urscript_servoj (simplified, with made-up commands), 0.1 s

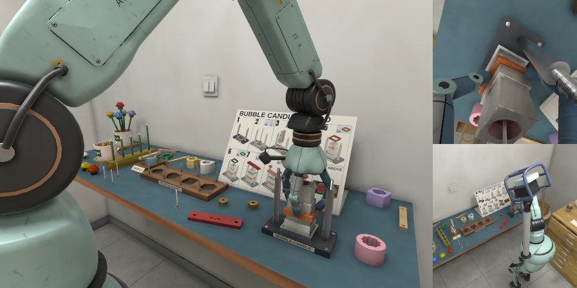R joints 32 29 108 8 35 -26, 387 -256 887, 1 0 -100, 98 -21 1, 58, tips 0 -31 146, 35 20 146, -34 20 146. Torso joints 271. Base. Camera -156 -291 1174, 87 41 -26, 42 -91 -2
servoj([0.5621, 0.5130, 1.8844, 0.1338, 0.6191, -0.4560])
rq_move(152)
set_thumb([0.000, -0.031, 0.146])
set_index([0.035, 0.020, 0.146])
set_middle([-0.034, 0.020, 0.146])
set_torso([0.271])
set_base([0.000, 0.000, 0.0000])

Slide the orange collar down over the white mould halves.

servoj([0.5577, 0.5618, 1.8777, 0.1365, 0.5843, -0.4559])
rq_move(155)
set_thumb([0.000, -0.028, 0.147])
set_index([0.034, 0.021, 0.147])
set_middle([-0.034, 0.019, 0.147])
set_base([0.000, 0.000, 0.0001])
